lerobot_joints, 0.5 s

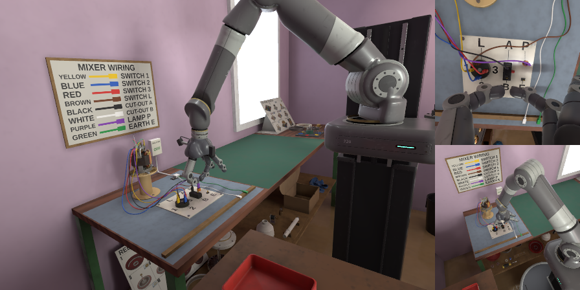R joints 55 41 -10 108 3 29 95, 295 -500 74, 1 -13 -99, -99 -11 0, 8, tips 0 -17 157, 30 125 157, 0 14 160, -30 125 157. Torso joints 790. Base. Camera 865 135 424, -71 -66 -25, -67 74 -7
{"j1.pos": 55.1, "j2.pos": 41.1, "j3.pos": -10.4, "j4.pos": 108.1, "j5.pos": 2.6, "j6.pos": 28.8, "j7.pos": 95.1, "grip.pos": 5, "thumb_x.pos": 0.0, "thumb_y.pos": -17.1, "thumb_z.pos": 157.5, "index_x.pos": 30.3, "index_y.pos": 124.6, "index_z.pos": 157.2, "middle_x.pos": 0.0, "middle_y.pos": 14.3, "middle_z.pos": 159.8, "ring_x.pos": -30.3, "ring_y.pos": 124.7, "ring_z.pos": 156.8, "t1.pos": 790.1, "forward.pos": 0.0, "left.pos": 0.0, "turn_left.pos": 0.0}

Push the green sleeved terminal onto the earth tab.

{"j1.pos": 62.1, "j2.pos": 37.5, "j3.pos": -8.6, "j4.pos": 112.1, "j5.pos": -1.0, "j6.pos": 46.1, "j7.pos": 85.3, "grip.pos": 6, "thumb_x.pos": 0.0, "thumb_y.pos": -17.0, "thumb_z.pos": 157.2, "index_x.pos": 30.3, "index_y.pos": 124.8, "index_z.pos": 157.1, "middle_x.pos": 0.0, "middle_y.pos": 14.2, "middle_z.pos": 159.9, "ring_x.pos": -30.3, "ring_y.pos": 124.2, "ring_z.pos": 157.0, "t1.pos": 790.8, "forward.pos": 0.2, "left.pos": -0.1, "turn_left.pos": 0.0}
